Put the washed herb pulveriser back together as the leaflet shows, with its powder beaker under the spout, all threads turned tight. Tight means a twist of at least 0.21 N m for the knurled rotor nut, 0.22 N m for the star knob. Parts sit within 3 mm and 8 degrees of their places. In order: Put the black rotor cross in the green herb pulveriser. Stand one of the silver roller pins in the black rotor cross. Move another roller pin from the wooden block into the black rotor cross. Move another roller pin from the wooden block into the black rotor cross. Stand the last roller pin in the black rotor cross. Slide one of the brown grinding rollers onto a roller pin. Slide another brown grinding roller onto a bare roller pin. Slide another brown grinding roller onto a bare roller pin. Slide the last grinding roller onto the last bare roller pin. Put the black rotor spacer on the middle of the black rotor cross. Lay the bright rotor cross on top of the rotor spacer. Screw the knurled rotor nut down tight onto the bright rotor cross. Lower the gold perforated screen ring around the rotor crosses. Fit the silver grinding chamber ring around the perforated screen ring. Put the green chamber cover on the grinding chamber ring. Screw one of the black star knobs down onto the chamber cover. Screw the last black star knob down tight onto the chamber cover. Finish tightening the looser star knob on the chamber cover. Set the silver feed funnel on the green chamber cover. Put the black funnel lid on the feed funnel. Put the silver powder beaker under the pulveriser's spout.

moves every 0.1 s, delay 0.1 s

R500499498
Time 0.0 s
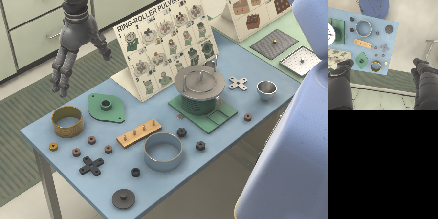C545 R449735519500600500436500423152t500408677i515590678m485590678e547631569

R500497498
R500493498e498496500
R500487498e498489500
R501481498e498483500
R501477498e498481500
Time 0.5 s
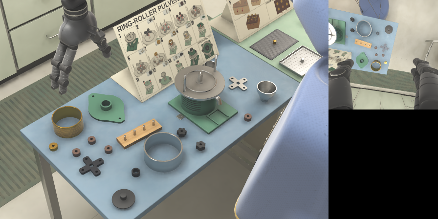C545 R449731518500600500436500423152t500408677i515590678m485590678e547628569

R500473499e499479499
R500474499e499479498
R500477498e498481499
R500479498e498482500
R500480498e498482500
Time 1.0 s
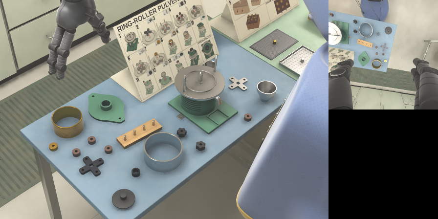C545 R449718518500600500436500423152t500408677i515590678m485590678e547616569

R500480498e498482500
R501480498e497482500
R501479498e498482500
R500479499e498482500
R500479499e498482500
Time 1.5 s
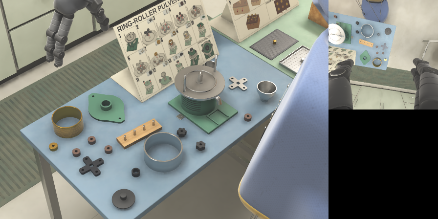C545 R449707518500600500436500423152t500408677i515590678m485590678e547605569

R500480498e497482500
R500479498e497482500
R500478498e498481500
R501479498e498481500
R501480498e497482500
